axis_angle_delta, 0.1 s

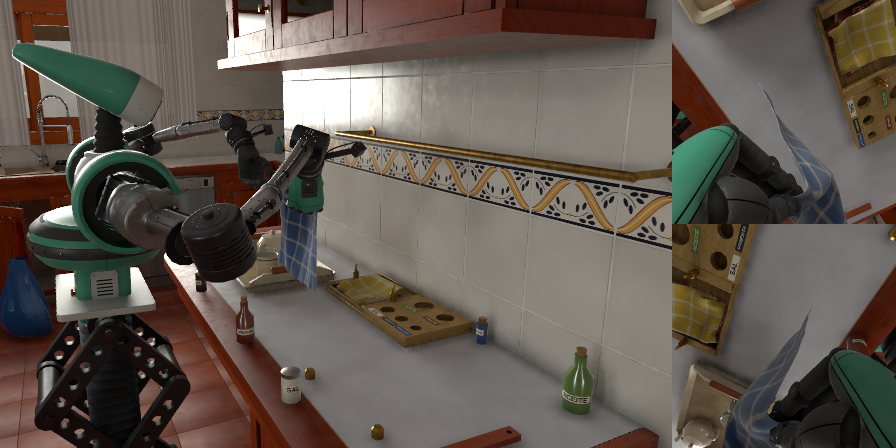R 421 -150 352, 27 94 -20, -3 -20 -98, 0, tips 13 44 124, 21 50 126, 4 48 126, -13 47 122, -28 49 109. L 421 72 358, 24 -95 -20, 2 -20 98, 0, tips 16 -47 123, 23 -53 127, 5 -45 124, -13 -47 122, -27 -49 109. Base. Camera -87 -1313 591, 43 87 -23, 90 -45 -1

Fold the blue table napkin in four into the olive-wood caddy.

right position: 0.0 0.2 0.0; rotation: -0.86 0.49 -0.17 0.1; thumb: 0.7 3.5 -2.1; index: -0.3 -2.2 -1.2; middle: 0.2 -1.3 -0.7; little: 0.0 0.0 0.0
left position: 0.0 0.1 0.0; rotation: -0.73 0.41 0.54 0.1; thumb: 0.5 -3.3 -2.0; index: -0.5 2.6 -1.3; middle: 0.0 0.8 -0.4; little: 0.0 0.0 0.0
base: 0.0 0.0 0.0
